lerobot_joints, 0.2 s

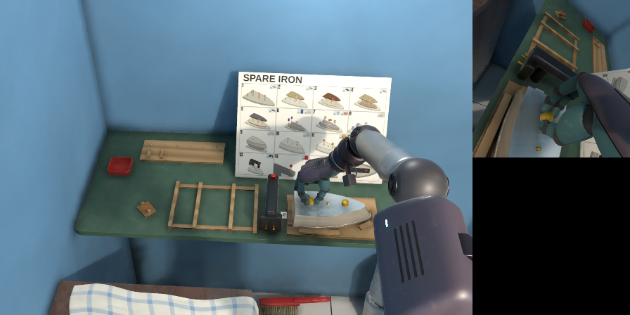R joints 54 19 14 99 37 59 -96, 453 -207 920, -1 -1 -100, 80 60 -1, 9, tips 15 33 124, 24 57 125, 6 57 125, -10 42 56, -22 42 51. Torso joints 545. Base. Camera -202 623 2014, 56 -48 -67, -66 -75 0
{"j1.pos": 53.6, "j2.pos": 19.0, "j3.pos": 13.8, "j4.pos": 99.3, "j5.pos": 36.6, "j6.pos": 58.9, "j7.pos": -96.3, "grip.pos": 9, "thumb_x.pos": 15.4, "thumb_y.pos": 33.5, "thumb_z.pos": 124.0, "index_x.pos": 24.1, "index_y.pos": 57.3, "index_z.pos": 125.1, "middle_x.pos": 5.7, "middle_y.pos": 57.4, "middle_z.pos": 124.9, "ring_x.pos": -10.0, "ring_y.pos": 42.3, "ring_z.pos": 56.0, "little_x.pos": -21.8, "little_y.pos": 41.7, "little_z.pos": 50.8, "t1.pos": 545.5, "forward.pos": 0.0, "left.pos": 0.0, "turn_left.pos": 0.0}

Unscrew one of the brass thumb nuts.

{"j1.pos": 53.1, "j2.pos": 30.1, "j3.pos": 18.3, "j4.pos": 84.0, "j5.pos": 25.5, "j6.pos": 81.5, "j7.pos": -117.1, "grip.pos": 0, "thumb_x.pos": 14.8, "thumb_y.pos": 46.2, "thumb_z.pos": 119.9, "index_x.pos": 21.9, "index_y.pos": 50.9, "index_z.pos": 122.2, "middle_x.pos": 6.1, "middle_y.pos": 50.4, "middle_z.pos": 122.1, "ring_x.pos": -10.5, "ring_y.pos": 41.8, "ring_z.pos": 56.6, "little_x.pos": -21.1, "little_y.pos": 40.9, "little_z.pos": 51.4, "t1.pos": 545.6, "forward.pos": 0.1, "left.pos": 0.0, "turn_left.pos": 0.0}
